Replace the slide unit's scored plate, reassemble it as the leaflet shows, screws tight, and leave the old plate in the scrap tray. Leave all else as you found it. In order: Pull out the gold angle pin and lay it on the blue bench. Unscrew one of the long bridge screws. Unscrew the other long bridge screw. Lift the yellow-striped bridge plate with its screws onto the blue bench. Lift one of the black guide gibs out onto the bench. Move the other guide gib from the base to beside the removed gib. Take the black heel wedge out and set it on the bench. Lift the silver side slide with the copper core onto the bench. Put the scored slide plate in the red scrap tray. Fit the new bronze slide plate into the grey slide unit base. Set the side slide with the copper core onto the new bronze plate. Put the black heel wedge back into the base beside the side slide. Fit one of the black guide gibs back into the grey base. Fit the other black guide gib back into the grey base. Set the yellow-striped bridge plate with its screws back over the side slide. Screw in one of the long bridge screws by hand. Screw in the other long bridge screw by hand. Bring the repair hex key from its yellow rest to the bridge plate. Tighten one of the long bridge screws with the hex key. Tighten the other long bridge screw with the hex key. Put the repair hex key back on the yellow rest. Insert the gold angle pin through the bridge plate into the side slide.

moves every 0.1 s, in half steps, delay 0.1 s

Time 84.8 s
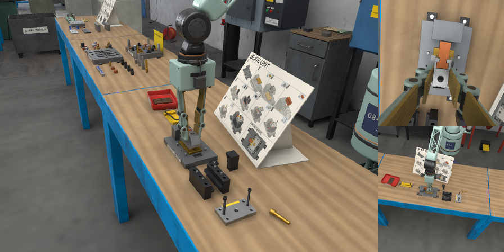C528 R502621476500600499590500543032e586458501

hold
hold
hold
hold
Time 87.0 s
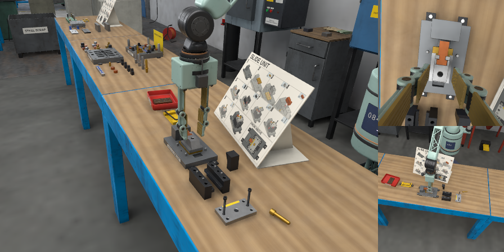C528 R504618475500600500591500542056e589455501

R585480439
R595492432
R594492434
R581500443
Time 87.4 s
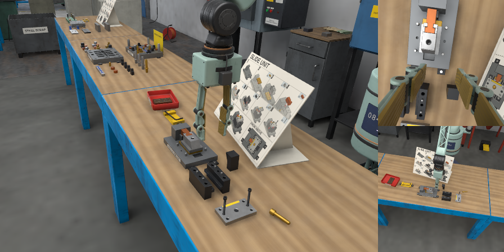C528 R520613463499600500591501542064e600445493

R562510456498498496500
R536522474
R516524492
R504518498
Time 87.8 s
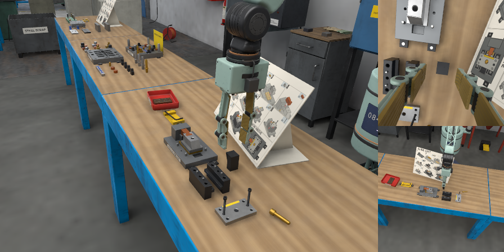C528 R534614454498600500590501543064e606441487

hold
hold
hold
R500526500501500497478
